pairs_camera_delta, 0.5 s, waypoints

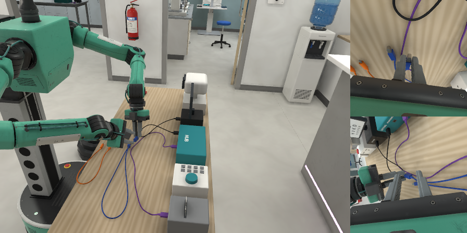R -188 91 1051, 44 25 87, -9 97 -23, 31. L -181 87 1185, 0 99 15, 93 5 -37, 12. Base. Camera 1573, 4 -85 -52

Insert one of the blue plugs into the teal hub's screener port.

R: position x=+6 y=-13 z=+31 rotation rx=-0.1 ry=+0.1 rz=-0.1 | L: position x=+26 y=-11 z=-11 rotation rx=-9.9 ry=+32.3 rz=+5.8 grip=-12 | base forward=+0 left=+0 turn_left=+0.0
